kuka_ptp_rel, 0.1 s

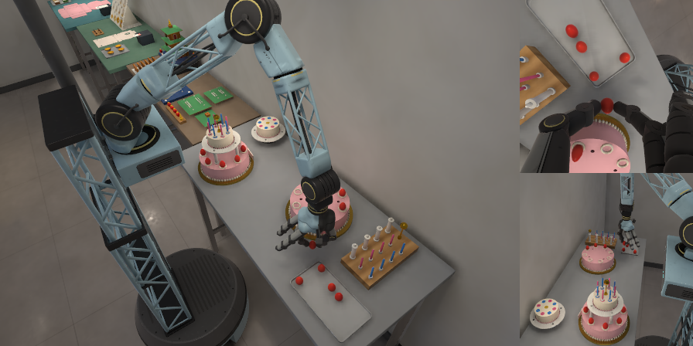R joints 32 54 -26 107 -137 -31 -52, 436 -489 123, -3 2 -100, -82 57 4, 20, tips 0 -21 176, 30 113 167, 0 22 178, -30 112 167. Torso joints 766. Camera 21 -992 1075, 32 65 -69, 86 -50 -8

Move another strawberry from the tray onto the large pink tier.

PTP_REL {A1 -2.43, A2 -0.86, A3 -0.14, A4 1.24, A5 0.26, A6 0.27, A7 1.68}
GRIP(5.0)
